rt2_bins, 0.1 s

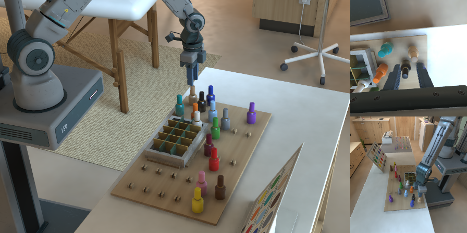R 440 368 126, 1 0 -100, 10 99 0, 32. Base. Camera 897 -1149 1043, -27 78 -56, 95 31 -3

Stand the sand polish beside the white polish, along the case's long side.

0 127 131 126 128 128 128 180 128 128 128
